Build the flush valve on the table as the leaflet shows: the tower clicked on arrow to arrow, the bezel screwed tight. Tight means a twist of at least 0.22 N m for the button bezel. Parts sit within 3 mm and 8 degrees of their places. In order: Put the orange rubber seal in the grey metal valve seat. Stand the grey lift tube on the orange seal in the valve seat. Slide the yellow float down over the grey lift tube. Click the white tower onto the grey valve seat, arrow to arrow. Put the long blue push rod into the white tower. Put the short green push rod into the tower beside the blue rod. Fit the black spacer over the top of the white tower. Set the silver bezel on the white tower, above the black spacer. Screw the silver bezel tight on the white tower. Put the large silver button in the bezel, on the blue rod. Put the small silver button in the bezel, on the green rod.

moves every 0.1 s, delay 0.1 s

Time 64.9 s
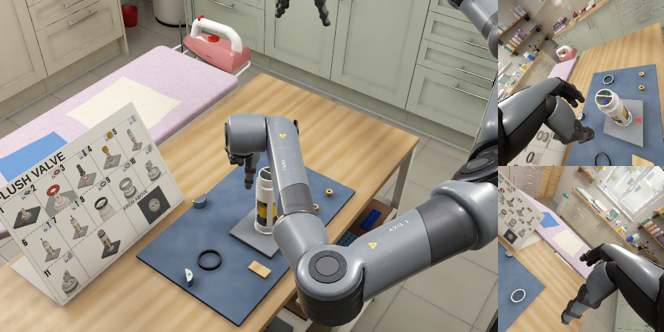C542 R531656552500600500411500546096t517487622i529606623m506607625r482607621e630646564 L495709469499600499514499401061t516491624i527414625m506414625r487460566e527660360

L466525476500477500500
L473536481500477500500
L480544485500477500500
L486548490500478500500
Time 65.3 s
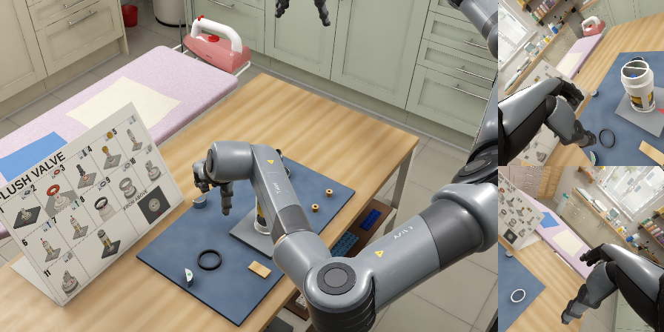C542 R531656552500600500411500546096t517487622i529606623m506607625r482607621e630646564 L480718459500600499547499412070t516497624i528410625m506410625r487460566e530662356

L490550493500478500500
L494551496500477501500
L497551497500477501500
L499547499500479501500
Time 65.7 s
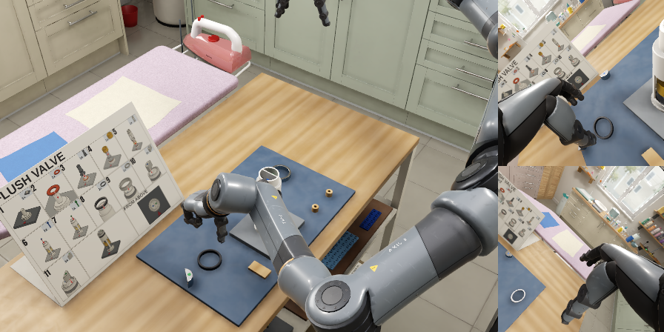C542 R531656552500600500411500546096t517487622i529606623m506607625r482607621e630646564 L475739455500600499574500433071t516497624i528410625m506410625r487460566e533676359

L500540500500483500500
L501524501500490500500
hold
hold
